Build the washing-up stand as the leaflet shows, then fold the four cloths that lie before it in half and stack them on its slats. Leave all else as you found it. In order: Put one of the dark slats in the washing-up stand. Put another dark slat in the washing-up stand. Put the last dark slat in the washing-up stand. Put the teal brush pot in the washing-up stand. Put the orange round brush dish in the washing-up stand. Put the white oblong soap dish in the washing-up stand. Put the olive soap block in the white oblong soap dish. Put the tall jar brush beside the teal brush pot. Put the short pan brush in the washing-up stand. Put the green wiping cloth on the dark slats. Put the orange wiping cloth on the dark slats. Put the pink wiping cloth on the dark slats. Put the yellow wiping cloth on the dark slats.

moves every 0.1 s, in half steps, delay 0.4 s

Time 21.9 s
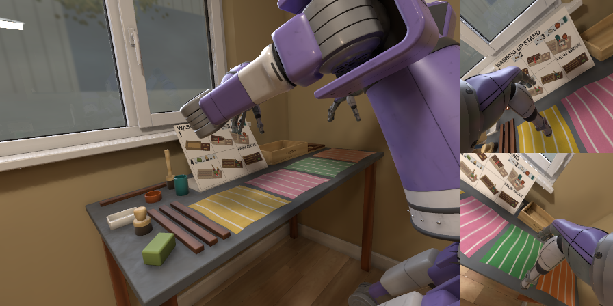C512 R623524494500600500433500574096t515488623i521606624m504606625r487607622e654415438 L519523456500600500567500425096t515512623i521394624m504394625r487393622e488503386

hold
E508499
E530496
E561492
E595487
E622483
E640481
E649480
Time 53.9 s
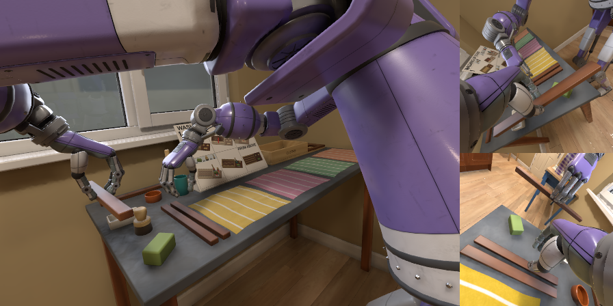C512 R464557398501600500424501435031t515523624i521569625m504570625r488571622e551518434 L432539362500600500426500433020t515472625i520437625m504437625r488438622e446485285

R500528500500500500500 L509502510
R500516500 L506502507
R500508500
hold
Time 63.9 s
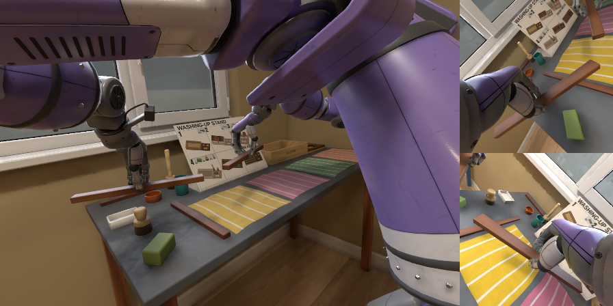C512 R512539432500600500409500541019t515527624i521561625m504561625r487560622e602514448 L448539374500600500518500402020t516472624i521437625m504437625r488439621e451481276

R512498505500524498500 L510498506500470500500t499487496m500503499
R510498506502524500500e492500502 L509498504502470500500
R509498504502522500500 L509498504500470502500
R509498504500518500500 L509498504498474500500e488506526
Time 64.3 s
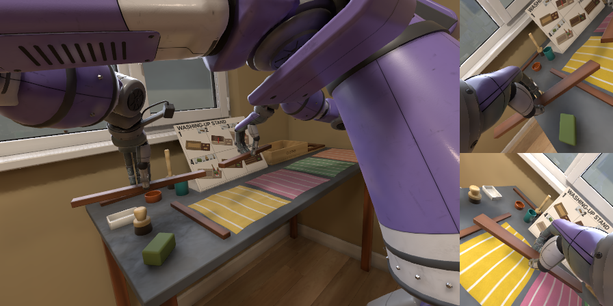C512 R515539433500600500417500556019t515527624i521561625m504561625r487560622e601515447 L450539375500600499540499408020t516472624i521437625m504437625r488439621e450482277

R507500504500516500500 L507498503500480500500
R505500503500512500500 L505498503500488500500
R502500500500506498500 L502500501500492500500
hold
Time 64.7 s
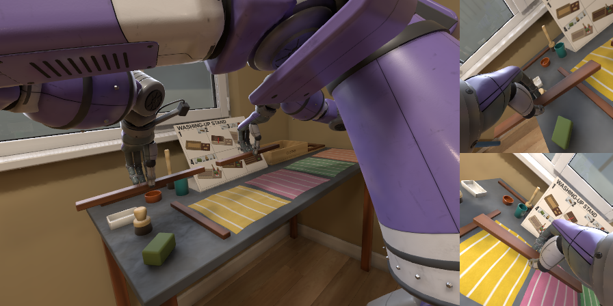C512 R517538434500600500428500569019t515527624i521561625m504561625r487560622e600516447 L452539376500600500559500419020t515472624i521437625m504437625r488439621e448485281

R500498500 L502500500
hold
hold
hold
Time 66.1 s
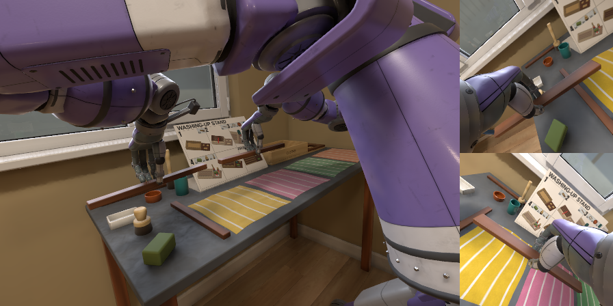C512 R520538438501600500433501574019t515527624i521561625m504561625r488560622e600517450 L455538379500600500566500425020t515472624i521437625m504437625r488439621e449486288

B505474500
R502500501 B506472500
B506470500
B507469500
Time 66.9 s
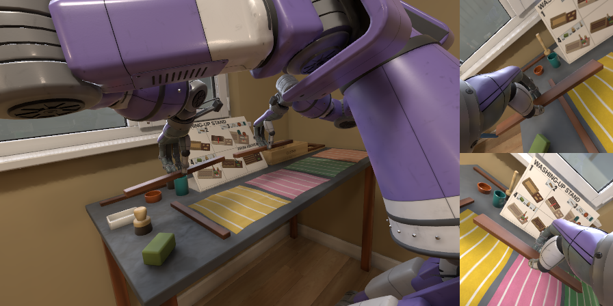C512 R532538454501600500433501575019t515527624i521561625m504561625r488560622e613517466 L467539396500600500566500425020t514472625i521438625m504437625r488439621e461486305

B508462500
B508461500
B508461499
B509460499
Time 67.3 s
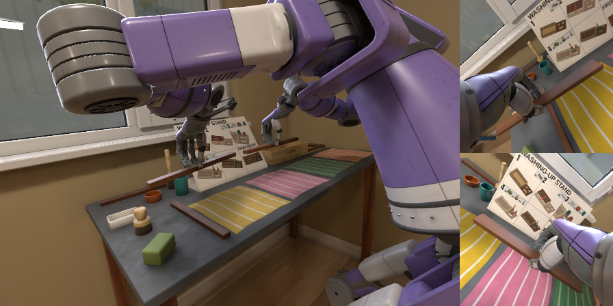C512 R542538466501600500433500575019t515527624i521561625m504561625r488560622e622517478 L476539408500600500566500425020t514472625i521438625m504437625r488439621e470486317

B509460499
B509459500
B508460500
B508460500
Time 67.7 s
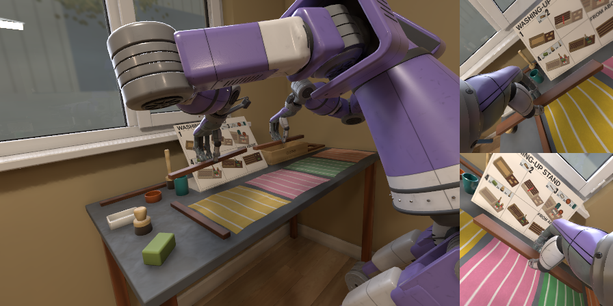C512 R552538480501600500434500575019t515527624i521561625m504561625r488560622e632517492 L487539422500600500566500425020t514472625i521438625m504437625r488439621e480486331

B508461499
B509460499
B508462500
B508463500
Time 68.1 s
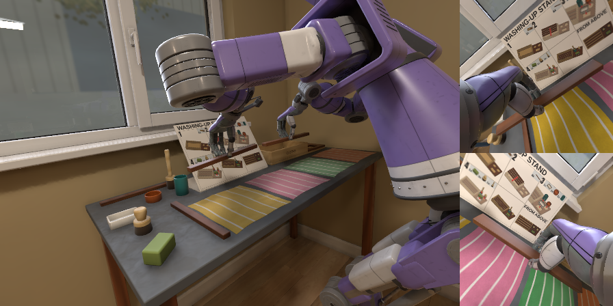C512 R563538495501600500434501575019t515527624i521561625m504561625r488560622e643517506 L497539437500600500566500425020t514472625i521438625m504437625r488439621e491486346

B507465499
B507466499
B507466500
B507467500
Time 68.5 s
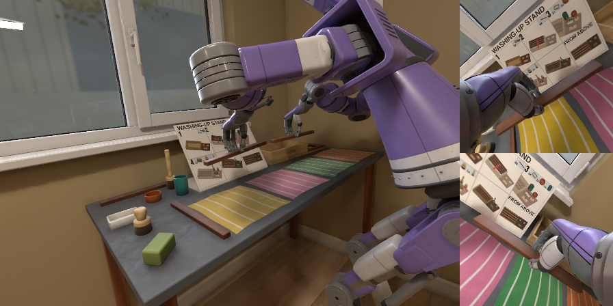C512 R573538509500600500434501575019t515527624i521561625m504561625r488560622e654517520 L508539451500600500566500425020t514472625i521438625m504437625r488439621e501486360

Lt501487497m500504499 B507469500
B506472499
B505474499
B505476500
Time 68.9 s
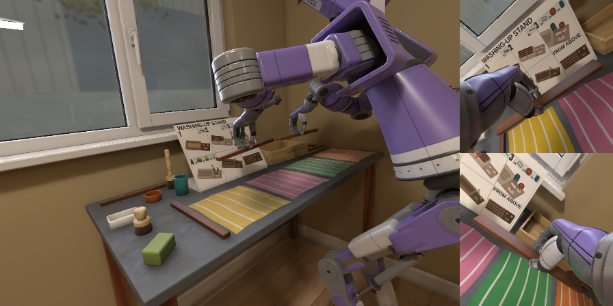C512 R582538521501600500434501575019t515527624i521561625m504561625r488560622e663517533 L517539463500600500566500425020t514472625i521438625m504437625r488439621e510486372

B505478500
B504481500
B504483500
B503485500
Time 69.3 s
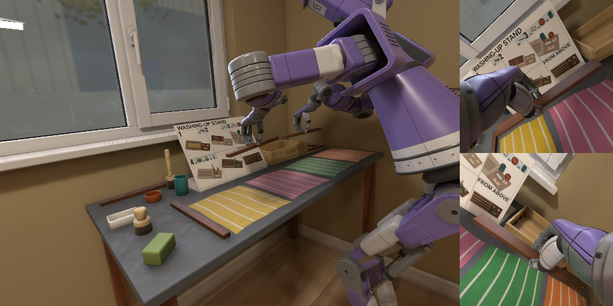C512 R590538532501600500434501575019t515527624i521561625m504561625r488560622e671517543 L525539474500600500565500424020t515472625i521438625m504437626r488439621e518486383

B503487500
B502490500
B501493500
Rt501516496 B501495500
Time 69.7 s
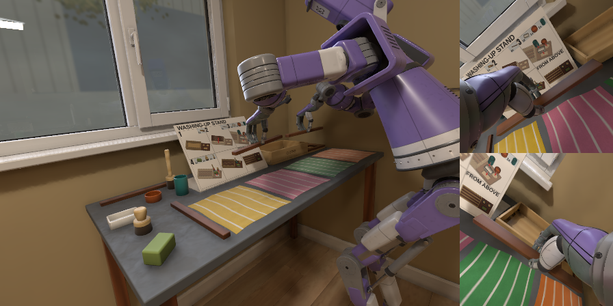C512 R596538539500600500434501575019t515527624i521561625m504561625r488560622e676517550 L530538481500600500566500424020t515472625i521438625m504437626r488439621e523486390

hold
hold
hold
hold
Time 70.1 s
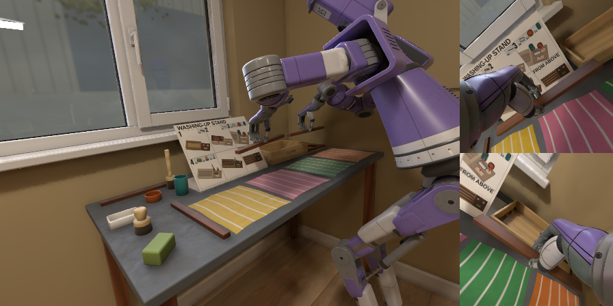C512 R598538542500600500434501575019t515527624i521561625m504561625r488560622e679517554 L533538485500600500566500424020t515472625i521438625m504437626r488439621e526486394

R500500500
hold
hold
hold
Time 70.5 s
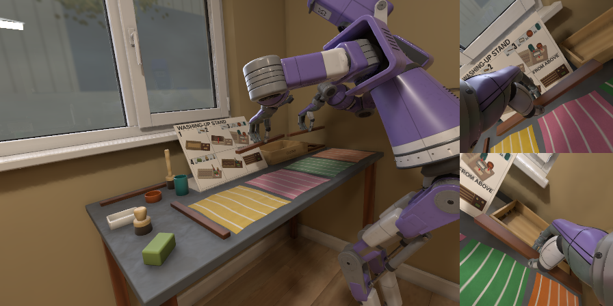C512 R599538543501600500434501575019t515527624i521561625m504560625r488559622e679517554 L533539485500600500566500424020t515472625i521438625m504437626r488439621e526486394

E494499
E473497
E441493
E406490
E380487
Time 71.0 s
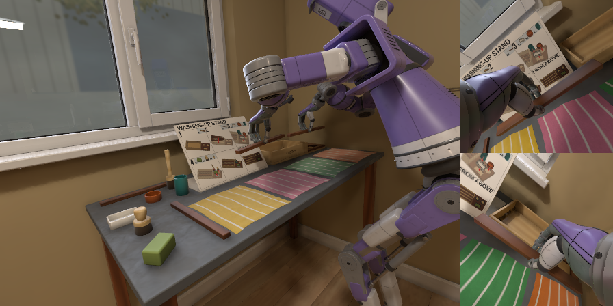C512 R599538543501600500434501575019t515527624i521561625m504560625r488559622e679517554 L533539485500600500566500424020t515472625i521438625m504437626r488439621e526486394

E368485
E372485
E389487
Li499507499m501504498r500501500 E421491
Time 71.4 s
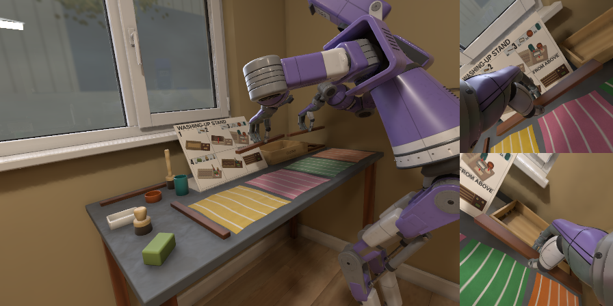C512 R599538543501600500434501575019t515527624i521561625m504560625r488559622e679517554 L533539485500600500566500424020t515472625i521438625m504437626r488439621e526486394

Rt499517496i500491497r500499500
hold
hold
hold
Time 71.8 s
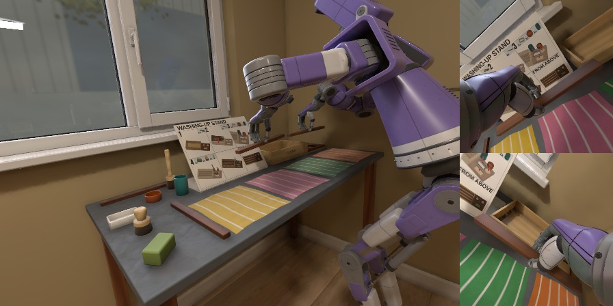C512 R599538543501600500434501575019t515527624i521561625m504560625r488559622e679517554 L533538485500600500566500424020t515472625i521438625m504437626r488439621e526486394

hold
hold
hold
R497500503
R491502509502500501500r500497499
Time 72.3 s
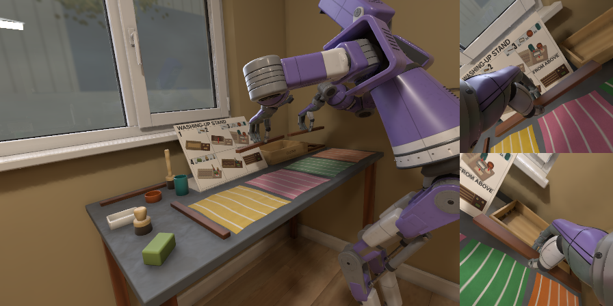C512 R599538543501600500434501575019t515527625i521561625m504560625r487560622e679517554 L533538485500600500566500424020t515472625i521437626m505437625r488439622e526486394

R484504517504500502500
R476506524503500503500
R465508533505500504500
R458510540506498505500
R457512542508498506500
R456512544507500508500
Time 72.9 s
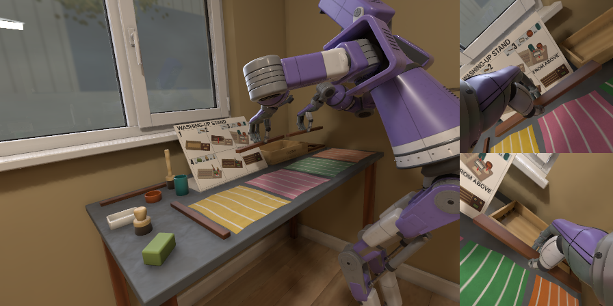C512 R597539545500600501434499575019t515527625i521561625m504560625r487560622e679517554 L533538485500600500566500424020t515472625i521437626m505437625r488439622e526486394

R457510542506500507500
R457510542506500505500e479498502
R456512544508500506500e479498503
R454512543507500508500e478500501
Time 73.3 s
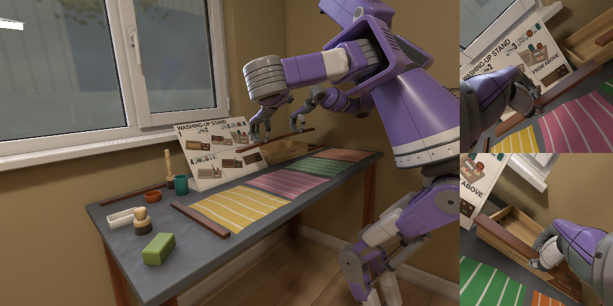C512 R589541552497600504433495574019t515527625i521561625m504560625r487559622e675517554 L533538485500600500566500424020t515472625i521437626m505437625r488439622e526486394

R454512543507500508500
R456510544508498506500
R459518543508498506500
R461522542509500509500
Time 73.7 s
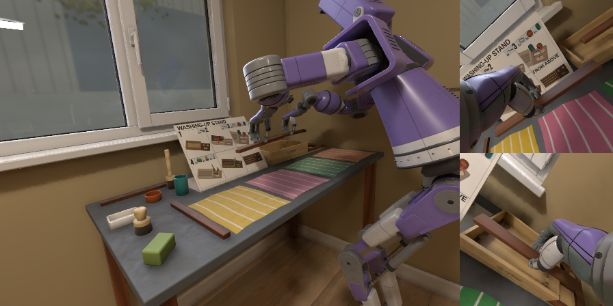C512 R579544563493599510434488574019t515527625i521561625m504560625r487559622e671517554 L533539485500600500566500424020t515472625i521437626m505437625r488439622e526486394

R465528539509500509500
R468534536509500509500
R475534530509500509500
R481528522508500506500
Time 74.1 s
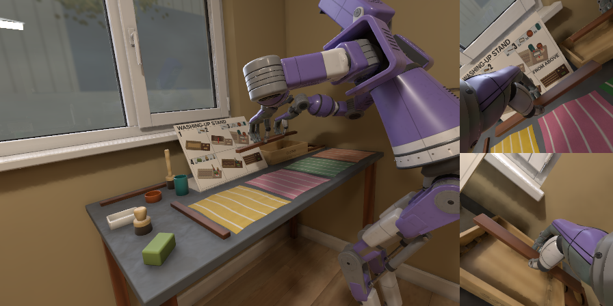C512 R569547573489598515434481573019t515527625i521561625m504560625r487559622e665518554 L533538485500600500566500424020t515472625i521437626m505437625r488439622e526486394

R489518515505500504500
R494510508503500503500
R497504503
R497502501
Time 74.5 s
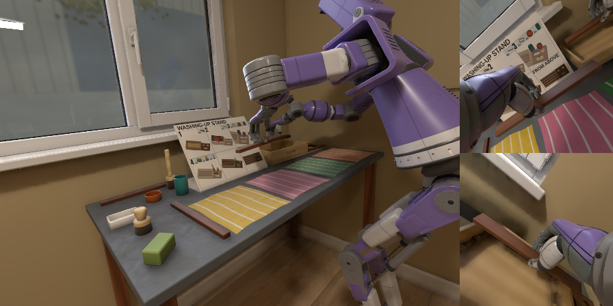C512 R562553581483596522435473571019t515527625i521561625m504560625r487559622e662521551 L533539485500600500566500424020t515472625i521437626m505437625r488439622e526486394

hold
hold
R501500498
R501502498
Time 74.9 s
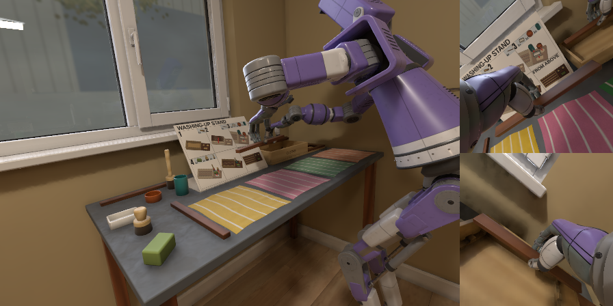C512 R560556583481595524436469570019t515527625i521561625m504560625r487559622e661522550 L533538485500600500566500424020t515472625i521437626m505437625r488439622e526486394

R499506497500502500500
R499508497 Li500508497m499504498
R499512497
R500516500
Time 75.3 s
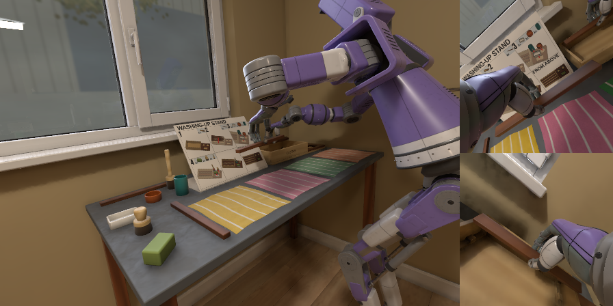C512 R560556583481595524436469570019t515527625i521561625m504560625r487559622e661522550 L533538485500600500566500424020t515472625i521437626m505437625r488439622e526486394

R500518500
R500516500e500500500
R500514500
R500512500
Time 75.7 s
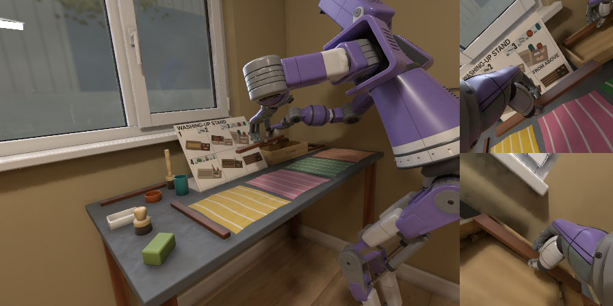C512 R560558583481595524436469571019t515527625i521561625m504560625r487559622e660523550 L533538485500600500566500424020t515472625i521438625m504437625r488439621e526486394

R501508498
R500504500
hold
hold
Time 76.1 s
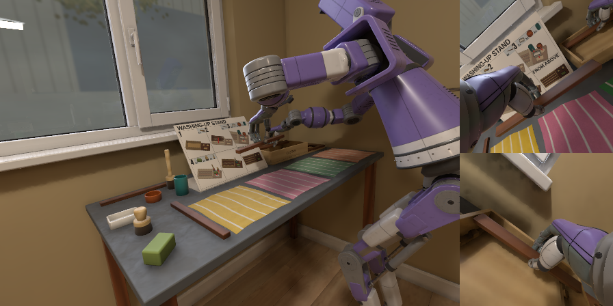C512 R560562583481595524436469571019t515527625i521561625m504560625r487559622e660524549 L533538485500600500566500424020t515472625i521438625m504438625r488439621e526486394

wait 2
R500502500
R500506500
R498510499
R498512499
R500514500
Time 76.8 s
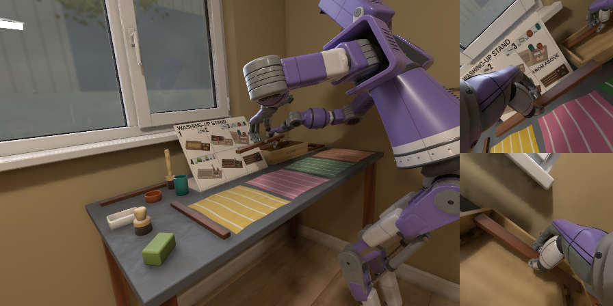C512 R560563583481595524436469571019t515527625i521561625m504560625r487559622e660524549 L533539485500600500566500424020t515472625i521438625m504438625r488439621e526486394

R500514500497500501500
R500514500
R500512500500500500500t499518495m500495499
R500510500
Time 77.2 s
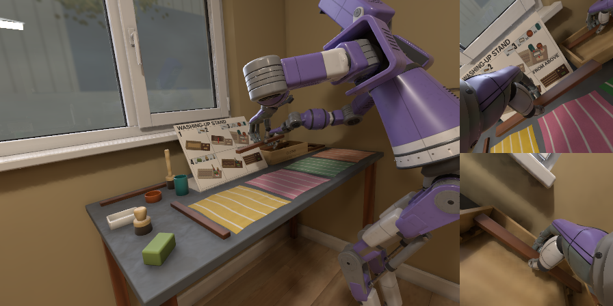C512 R559565583481595524436469571019t515527625i521561625m504560625r487559622e660525548 L533539485500600500566500424020t515472625i521438625m504438625r488439621e526486394

R498506499
R500504500
R500504500
hold
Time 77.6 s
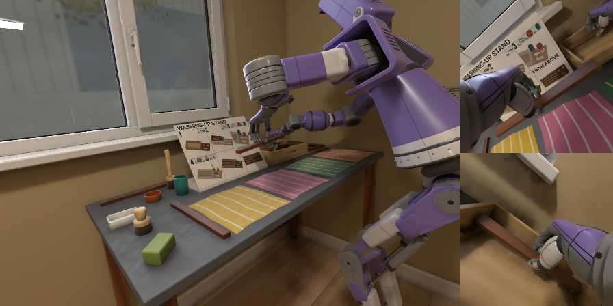C512 R559568583481595523436470571019t515527625i521561625m504560625r487559622e660526547 L533538485500600500566500424020t515472625i521438625m504438625r488439621e526486394

hold
Rt500509498i500496499m500497499r500499500
R503502499t501500500i500499500m500499500r500499500
R503502497t500499500i500501500m500501500r500501500
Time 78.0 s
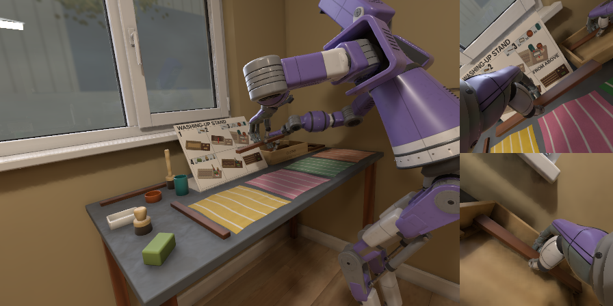C512 R559569583481595524436470571019t515527624i521561625m504561625r487560622e659526547 L533538485500600500566500424020t515472625i521438625m504438625r488439621e526486394

Rt500498500i500501500m500502500r500502500
R503502499t500499500i500502500m500503500r500503500 Lt499487496m501503499
R502500496t500498500i500503500m500503500r500503500
Rt500497500i500505500m500507500r500508499
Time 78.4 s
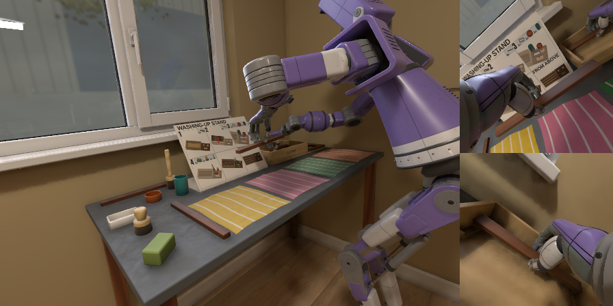C512 R559569583481595524436470571021t515525625i521562625m504561626r487560622e660526547 L533539485500600500566500424020t515472625i521438625m504438625r488439621e526486394

Rt500499500i500505500
Rt500501499
hold
Rt500501500
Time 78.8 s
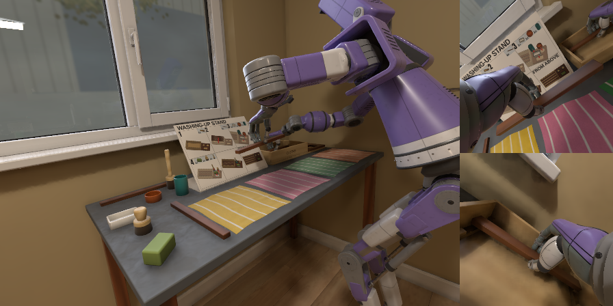C512 R560569582481595524436470571025t515524625i521564625m504564626r487563622e660527547 L533539485500600500566500424020t514472624i521438625m504437625r488439622e526486394

R502496501
R502492501498502499500
R502486501 Lt501487497
R501478498498502499500
R503470499496506498500
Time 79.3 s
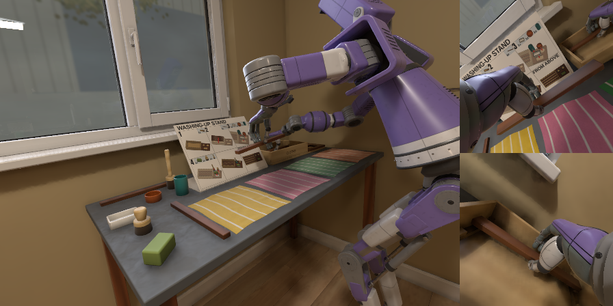C512 R560569582481595523436470571031t515524624i521569625m504570626r487570621e660527547 L533538485500600500566500424020t514472624i521438625m505437625r488439622e526486394

R503464499496506498500
R503468499496504498500e497484512
R502474501496504498500
R502484501
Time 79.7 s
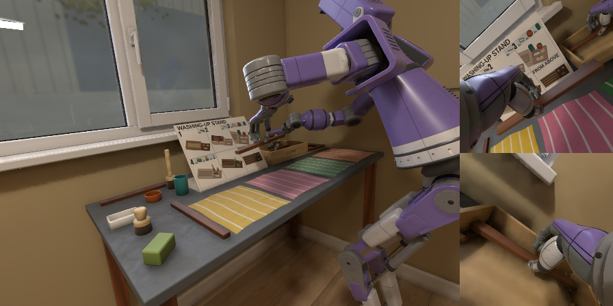C512 R560565582482596522438471573031t515524624i521569625m504570626r487570621e660526547 L533538485500600500566500424020t514472624i521438625m505437625r488439622e526486394

R501490498498502499500
hold
hold
hold
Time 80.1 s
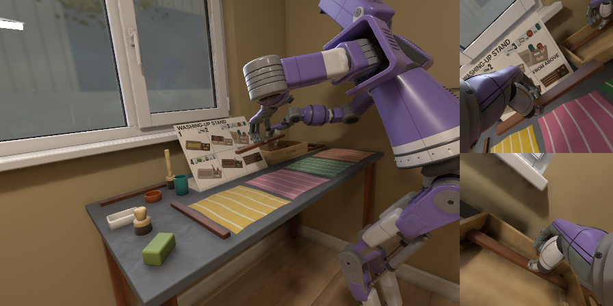C512 R561559582484597521440474576031t515524624i521569625m504570626r487570621e659523549 L533538485500600500566500424020t514472624i521438625m505437625r488439622e526486394

R499500502t500495500i500506500m500505499r501506500
R498500504498500499500t500489500i500511500m500511499r501511500
R495498506495500496500t500484500i500516500m500515500r500514500
R494496508494500495500t500482500i500517500m500517500r500516500
R492496512492500494500t500482500i500517500m500517500r500518500
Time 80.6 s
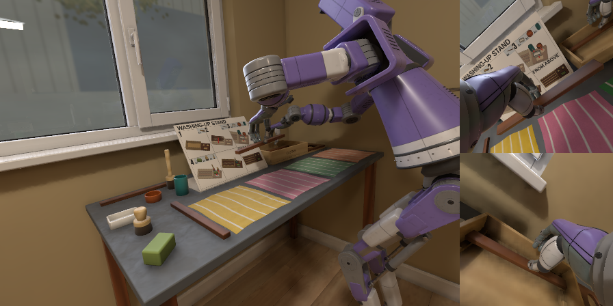C512 R561558581484597520440474576031t515524624i521569625m504570626r487570621e659523550 L533539485500600500566500424020t514472624i521438625m505437625r488439622e526486394

R492498514489500491500t500487500i500512500m500513500 Lt502487497
R489496515489500491500r500507500
R490496513489500491500
R489496515489500491500
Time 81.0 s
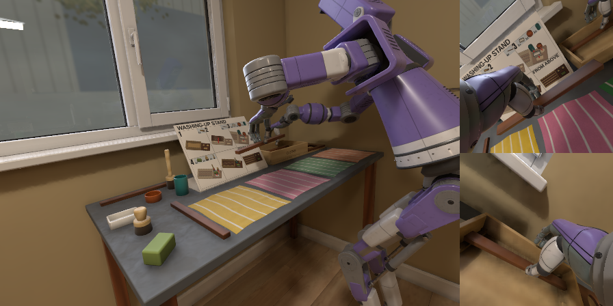C512 R560558583486598517440478577063t515508625i521586625m504586625r487586622e657522550 L533538485500600500566500424020t514472624i521438625m505437625r488439622e526486394

R490496513489500491500
R492496512490500493500
R493496510492500494500
R495498506
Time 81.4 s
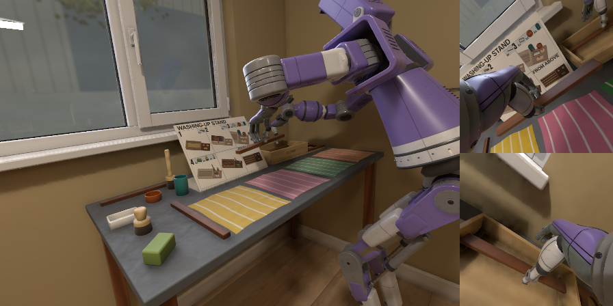C512 R558557585493599509439489578088t515495625i521598625m504598625r488599622e652518551 L533539485500600500566500424020t515472625i521438625m505437625r488440621e526486394

R498498504499500497500
R499500502
hold
hold
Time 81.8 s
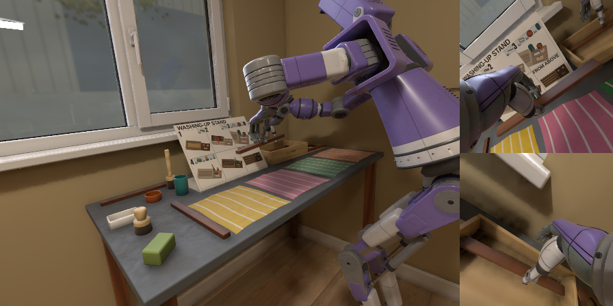C512 R557556588499600501438498579088t515495625i521598625m504599625r488599622e646515552 L533538485500600500566500424020t515472625i521438625m505437625r488440621e526486394

hold
R500504500
R500508500
R500516500
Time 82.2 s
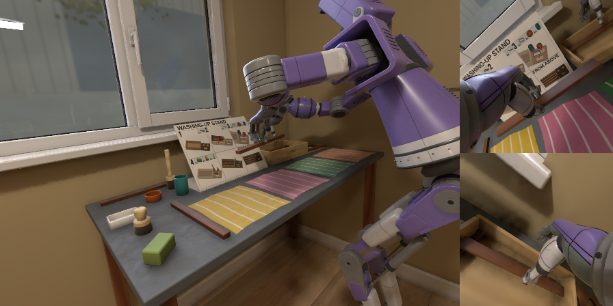C512 R556556588500600501438500579088t515495625i521598625m504599625r488599622e645514552 L533539485500600500566500424020t515472625i521438625m505437625r488440621e526486394

R500522500
R500530500
R500534500499500502500
R500538500
R499538502
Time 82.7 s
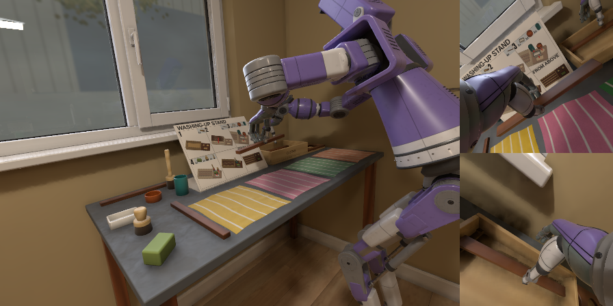C512 R556558588500600501438500579088t515495625i521598625m504599625r488599622e645515551 L533538485500600500566500424020t515472625i521438625m505437625r488440621e526486394

R499532502
R500524500500500500500e498502499
R501518498
R500510500
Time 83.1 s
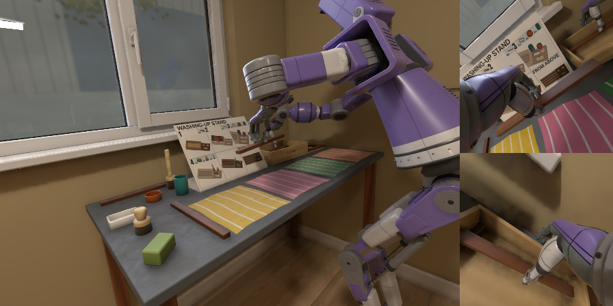C512 R556565588500600500438500579088t515495625i521598625m504599625r488599622e645517549 L533538485500600500566500424020t515472625i521438625m505437625r488440621e526486394

hold
R500502500
hold
hold
